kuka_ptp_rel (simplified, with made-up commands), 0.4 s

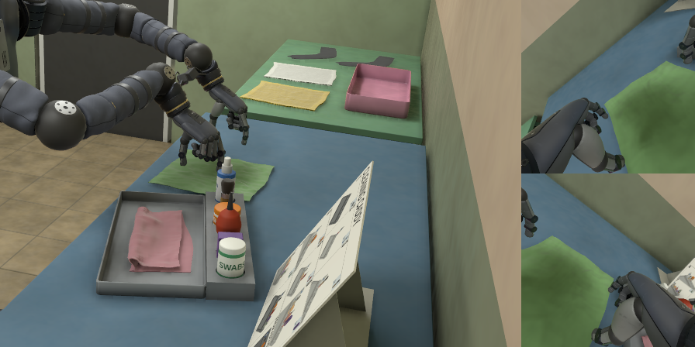R joints 69 2 -77 81 31 -88 78, 582 96 68, 0 5 -100, 100 -7 0, 49, tips 15 3 124, 15 90 125, 7 43 74, -10 40 66, -21 39 59. L joints 74 62 -83 99 60 -52 42, 598 310 67, 0 -5 -100, -100 7 0, 49, tips 15 -3 124, 15 -90 125, 6 -43 74, -10 -40 66, -22 -39 60. Torso joints 663. Base. Camera 942 -1391 669, -13 92 -37, 98 18 9

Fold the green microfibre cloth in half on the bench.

R: PTP_REL {A1 -0.61, A2 -0.28, A3 -0.33, A4 -0.59, A5 -0.60, A6 0.59, A7 0.14}
R: GRIP(48.7)
L: PTP_REL {A1 -0.82, A2 -0.04, A3 -0.16, A4 -0.39, A5 -0.55, A6 0.92, A7 0.11}
